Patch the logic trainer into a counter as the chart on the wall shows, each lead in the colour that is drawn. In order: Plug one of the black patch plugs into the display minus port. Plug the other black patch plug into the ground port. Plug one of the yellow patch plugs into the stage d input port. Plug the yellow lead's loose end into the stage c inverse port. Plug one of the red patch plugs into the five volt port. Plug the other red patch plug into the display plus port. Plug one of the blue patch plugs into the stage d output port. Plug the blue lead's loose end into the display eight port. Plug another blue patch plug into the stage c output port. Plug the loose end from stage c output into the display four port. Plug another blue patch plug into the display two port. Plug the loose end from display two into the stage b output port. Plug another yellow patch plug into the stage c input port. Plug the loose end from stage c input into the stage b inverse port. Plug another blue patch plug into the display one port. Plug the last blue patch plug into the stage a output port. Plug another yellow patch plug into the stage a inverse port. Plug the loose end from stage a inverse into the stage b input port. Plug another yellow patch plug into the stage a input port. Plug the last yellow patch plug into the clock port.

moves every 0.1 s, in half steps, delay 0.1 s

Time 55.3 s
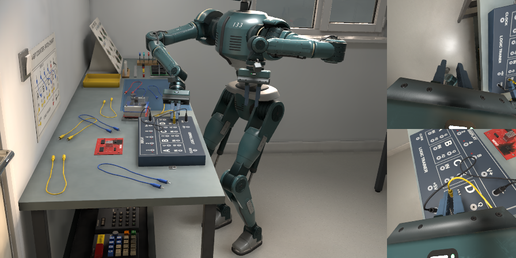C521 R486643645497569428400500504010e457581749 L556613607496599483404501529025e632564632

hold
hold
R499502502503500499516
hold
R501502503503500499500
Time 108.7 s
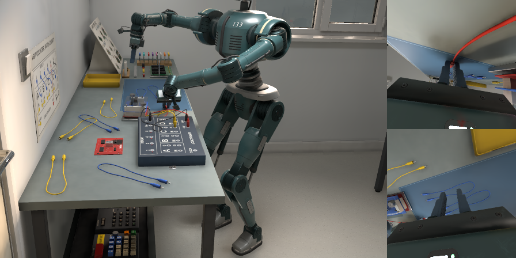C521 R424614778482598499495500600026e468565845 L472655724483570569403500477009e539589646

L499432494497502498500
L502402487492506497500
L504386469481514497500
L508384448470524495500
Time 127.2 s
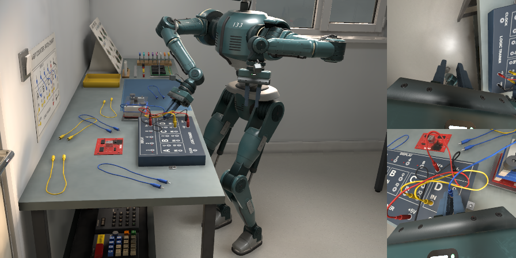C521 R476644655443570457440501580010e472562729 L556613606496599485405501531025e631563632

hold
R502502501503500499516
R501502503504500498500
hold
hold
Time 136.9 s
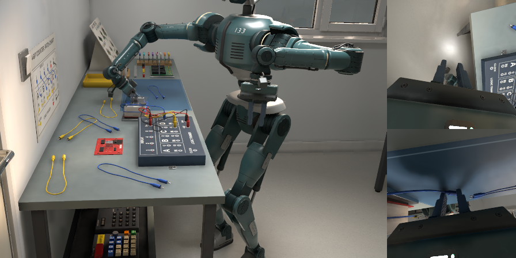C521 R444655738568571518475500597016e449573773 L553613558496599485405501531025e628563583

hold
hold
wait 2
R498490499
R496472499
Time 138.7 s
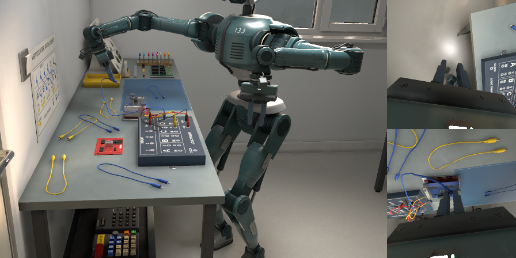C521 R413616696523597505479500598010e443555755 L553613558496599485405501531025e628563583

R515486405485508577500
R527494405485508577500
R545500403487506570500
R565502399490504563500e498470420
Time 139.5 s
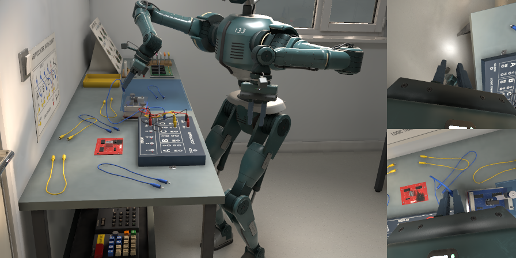C521 R437615654443582492485500599010e446545726 L553613558496599485405501531025e628563583

R600512411496502517500
R604516413498502513500
R601520413499500512500
R604526413498500511500
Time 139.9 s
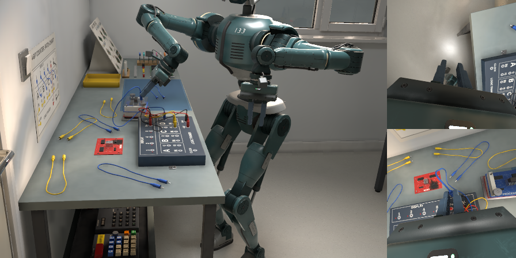C521 R458618636435575491487500599010e456548699 L553613558496599485405501531025e628563583

R592542422498500511500
R576566433497500508500
R528574454498500506500
R474564473
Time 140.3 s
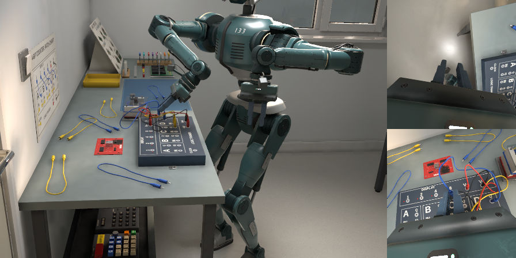C521 R473630622430571491487500599010e470559681 L553613557496599485405501531025e628563583

R447540489
R453520495
R472506498
R488500499
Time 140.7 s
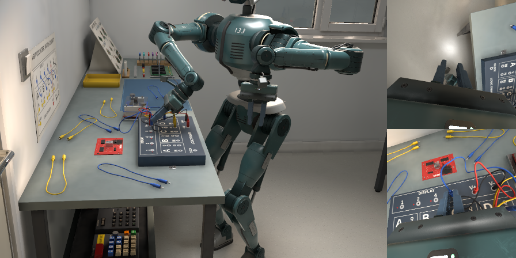C521 R464636620430571491487500599010e468562682 L553613558496599485405501531025e628563583

hold
hold
R500500500
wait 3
R503506502
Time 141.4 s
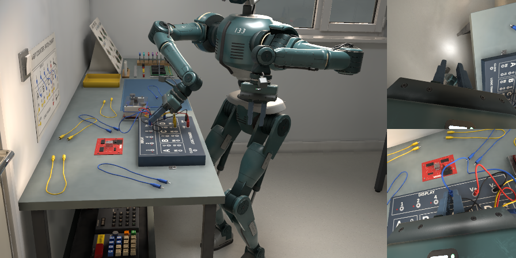C521 R464636620430571491487500599010e468562682 L553613558496599485405501531025e628563583

R504512505
R504516505
R502514501
R500514500
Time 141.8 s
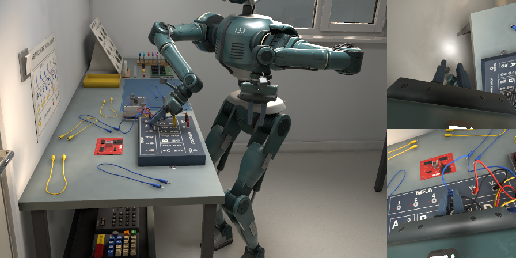C521 R464638621430571491487500599010e468563682 L553613558496599485405501531025e628563583

R498512499
R500508500
hold
hold
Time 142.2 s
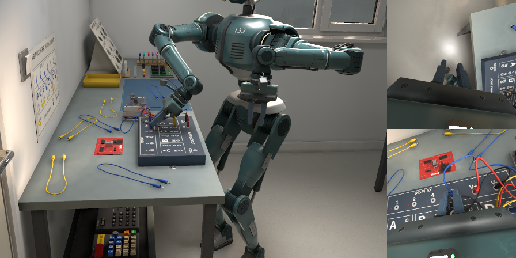C521 R464640621429570491487500599010e468564682 L553613558496599485405501531025e628563583

hold
hold
hold
hold
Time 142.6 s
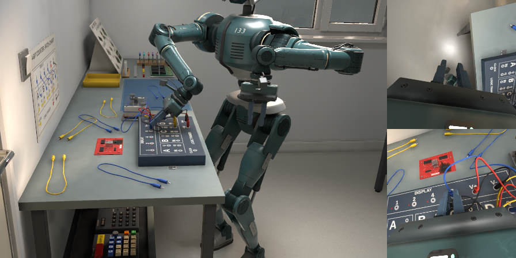C521 R464640621429570491487500599010e468564682 L553613558496599485405501531025e628563583

hold
hold
hold
hold
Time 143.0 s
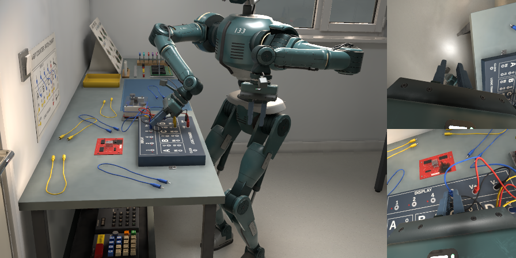C521 R464640621429570491487500599010e468564682 L553613558496599485405501531025e628563583

hold
hold
hold
hold
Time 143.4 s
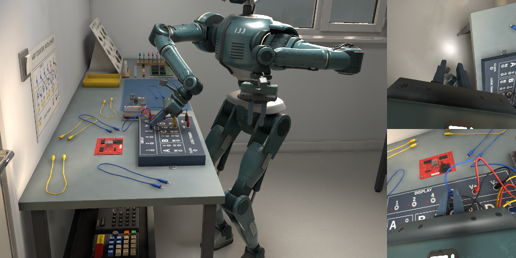C521 R464640621429570491487500599010e468564682 L553613558496599485405501531025e628563583

hold
hold
hold
hold
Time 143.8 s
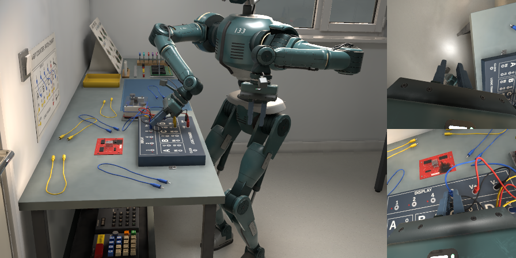C521 R464640621429570491487500599010e468564682 L553613558496599485405501531025e628563583

hold
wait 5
R500500500
R500496500
R502494501
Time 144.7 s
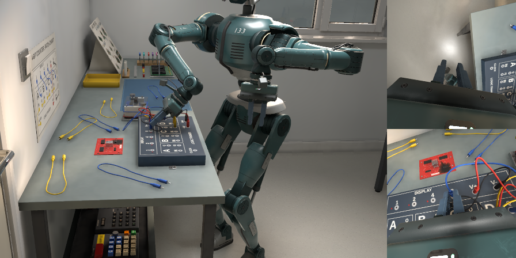C521 R464640621430570491487500599010e468564682 L553613558496599485405501531025e628563583

R505496503
R510498507
R515500510
R518502512
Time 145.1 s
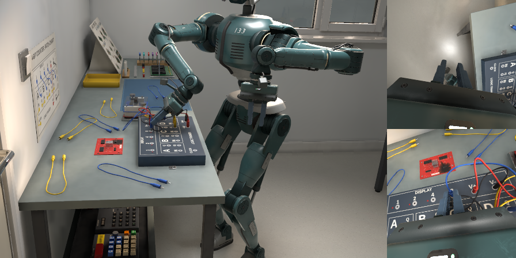C521 R466639622430570490487500599010e468563682 L553613558496599485405501531025e628563583

R518502512
R508502506
R498500499
R487498491
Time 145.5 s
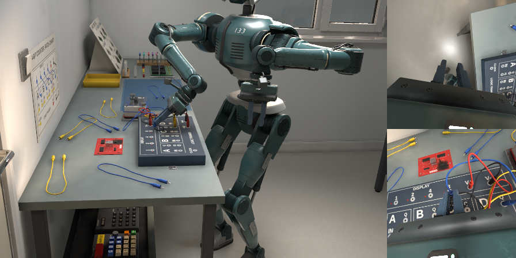C521 R468639624430571491487500599010e468563682 L553613558496599485405501531025e628563583

R480496487
R482494488
R487494491
hold
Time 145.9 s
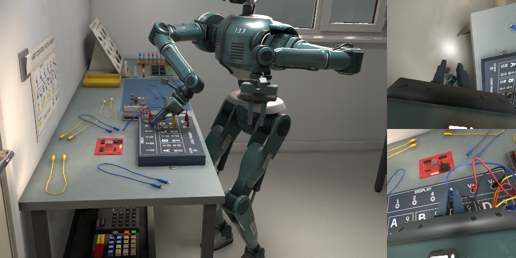C521 R465638621430571491487500599010e468563682 L553613558496599485405501531025e628563583

R497498498
hold
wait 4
R499502502
R499504502
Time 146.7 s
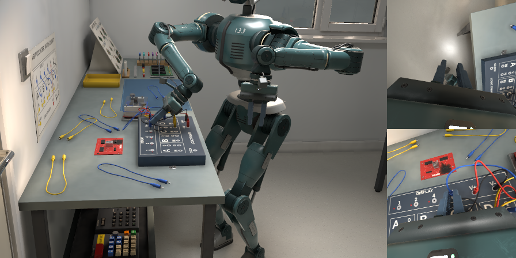C521 R464638621430571491487500599010e468563682 L553613558496599485405501531025e628563583

R499506502
R500506500
R502508501
R502510501
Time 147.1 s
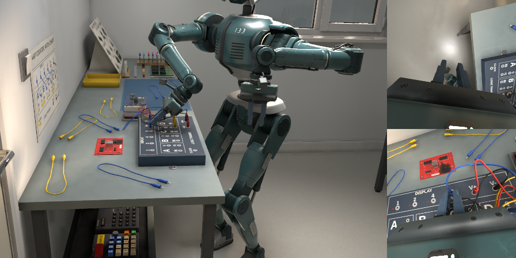C521 R464639621430570491487500599010e468563682 L553613558496599485405501531025e628563583

hold
hold
R500502500
R500496500
hold
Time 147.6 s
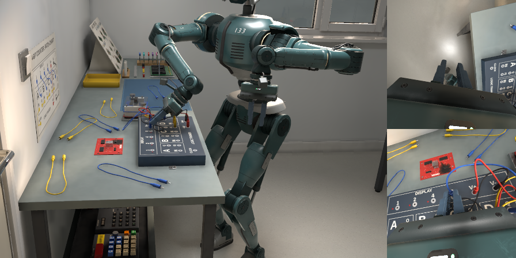C521 R464639621430571491487500599010e468563682 L553613558496599485405501531025e628563583

R498496499
R498500499
R498504499
R500508500
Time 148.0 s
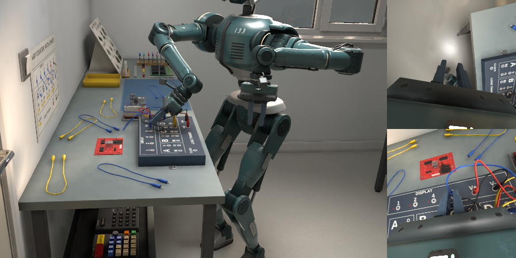C521 R464639621430571491487500599010e468563682 L553613558496599485405501531025e628563583

R502510501
R502510501
hold
hold
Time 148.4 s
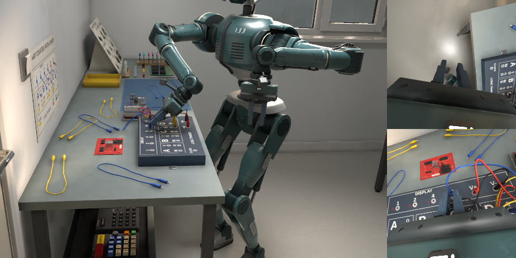C521 R464639621429570491487500599010e468563682 L553613558496599485405501531025e628563583

R500502500
R502496501
R504496501
R506496502
R504500501
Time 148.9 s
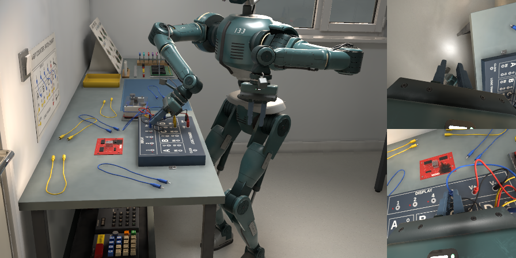C521 R465638621430571491487500599010e468563682 L553613558496599485405501531025e628563583

R503504499
R500508500
R500510500
R500508500
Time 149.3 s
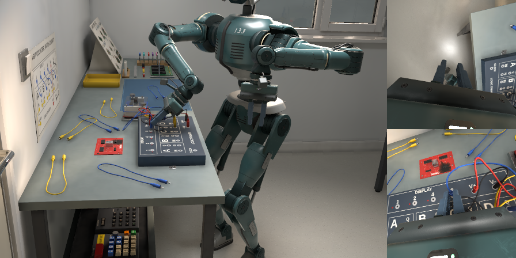C521 R465640621430571491487500599010e468564682 L553613558496599485405501531025e628563583

hold
hold
hold
R500508500
R500512500
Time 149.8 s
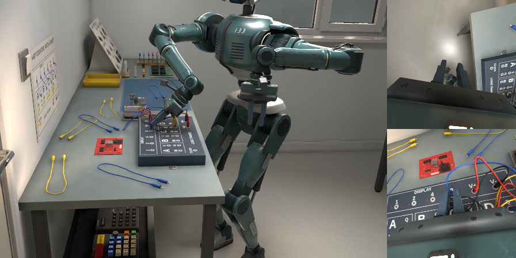C521 R465640621429570491487500599010e469564682 L553613558496599485405501531025e628563583

R503516499
R503518499
R503518499
R503522499
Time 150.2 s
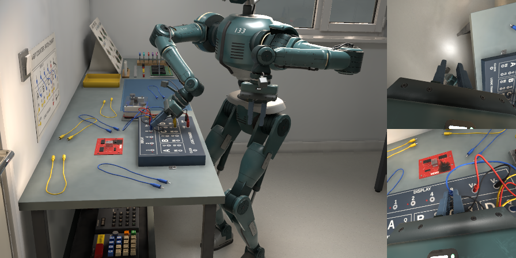C521 R465641621428569491487500599010e469565681 L553613558496599485405501531025e628563583

R502528501
R503532502
R506534502
R498500499501500498500
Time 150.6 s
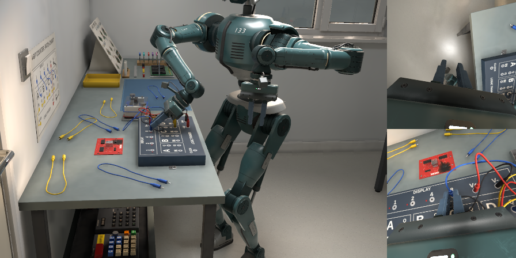C521 R465642621427568490488501599010e470566680 L553613558496599485405501531025e628563583

hold
hold
hold
hold
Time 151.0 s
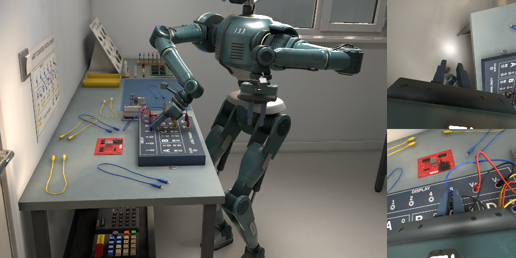C521 R465643621429570491488500599010e469566681 L553613557496599485405501531025e628563583

hold
R500500500500500500500
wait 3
R500500500500500500500
hold
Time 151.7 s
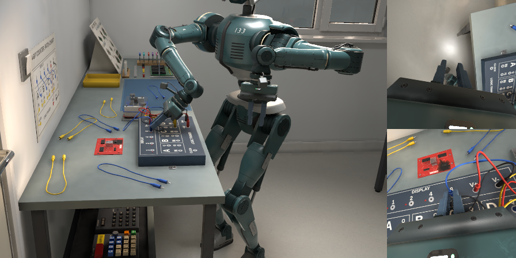C521 R465643621429570491488500599010e469566681 L553613558496599485405501531025e628563583

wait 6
R500500500500500500516
hold
hold
hold
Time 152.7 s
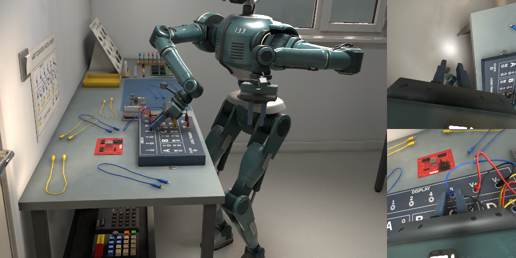C521 R465642621429570491488500599026e469566681 L553613558496599485405501531025e628563583

hold
R509488501498500503500
R525472502
R544446505501500498500
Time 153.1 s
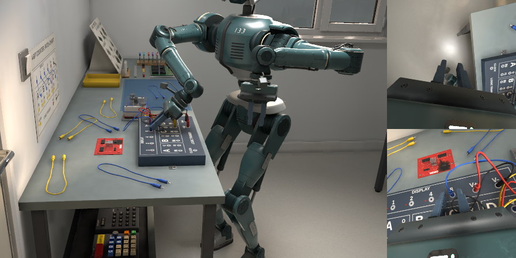C521 R467640621428569491488501599026e470564681 L553613558496599485405501531025e628563583

R559424508502500489500
R557412509503500481500
R542414506504500469500
R522432503505500470500
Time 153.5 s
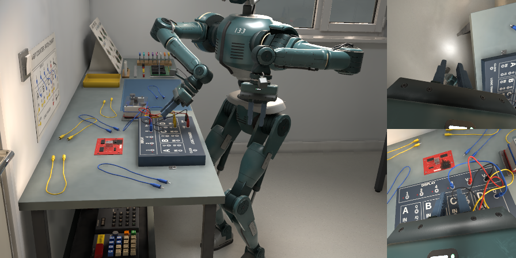C521 R477625623435576492488501599026e468554683 L553613558496599485405501531025e628563583

R511454502503500478500
R506478502
hold
hold
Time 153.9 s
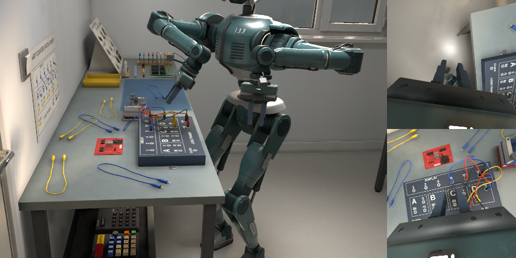C521 R479617623446584493488501599026e466551686 L553613558496599485405501531025e628563583

R498500499
hold
B500502499
B500506495
B500512490
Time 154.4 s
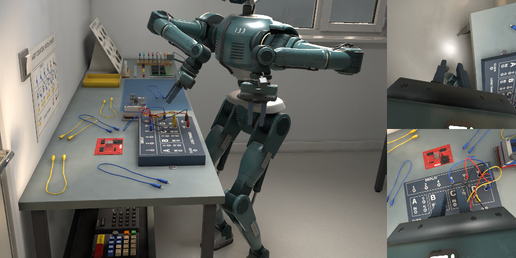C521 R479617623446584493488501599026e467551685 L553613557496599485405501532025e628563582

B500518486
B500523482
B500528478
B500532475
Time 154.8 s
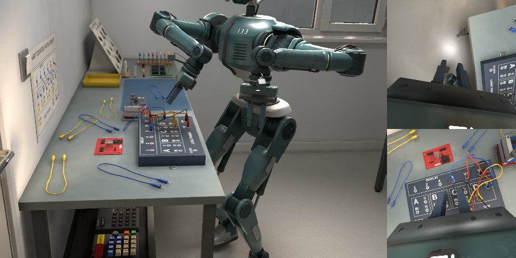C521 R480617620445584495493501600026e471551683 L551613552495599485406501535025e627563572

B500535473
B500536471
B500537470
B500537470
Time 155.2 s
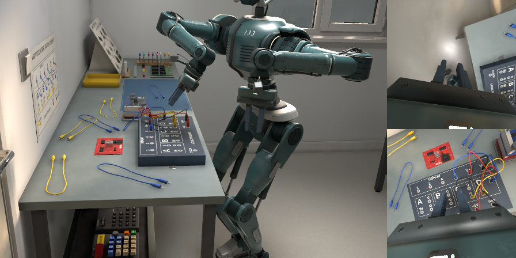C521 R483617615445584500502501600026e479551679 L547613540494599486410501544025e625563555

B500536472
B500535473
B500532474
B500528477
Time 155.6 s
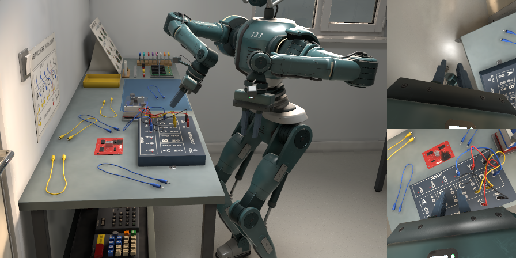C521 R485617610445584504509501600026e486551674 L544613531493599486413501550025e622563539

B500524481
B499519485
B499513490
B500507494
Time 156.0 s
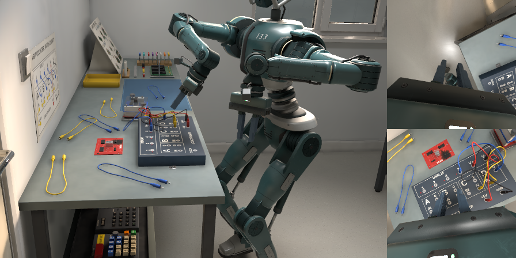C521 R486617607446584507514501599026e490551671 L540613525492599487416501555025e620563530

hold
hold
hold
hold
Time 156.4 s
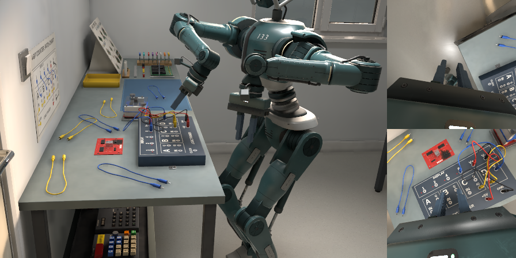C521 R485617607446584507515501599026e490551671 L540613524492599487417501555025e619563529

hold
R497502519501504496500
R493504543499510487500
R487508580496520478500
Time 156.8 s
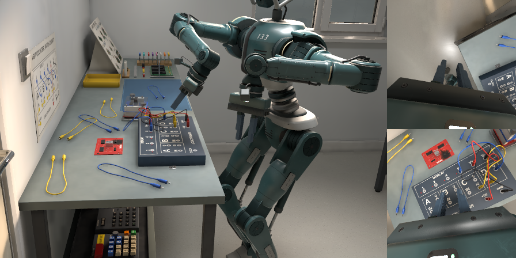C521 R485617609448585509516500599026e488551674 L540613524492599487417501555025e619563529

R482510610494526470500
R479510630492530466500
R479508637489530466500
R479506637486530467500
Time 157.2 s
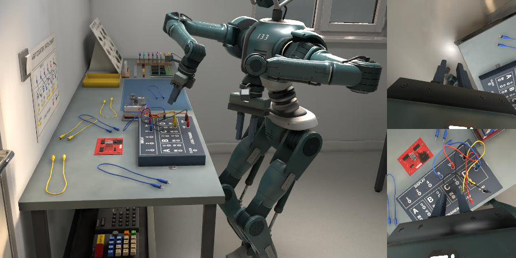C521 R481619632469594511534500594026e479554702 L540613524492599487417501555025e619563529

R477504636486530467500
R476502633485528468500
R476502633484528470500
R476502633482528473500
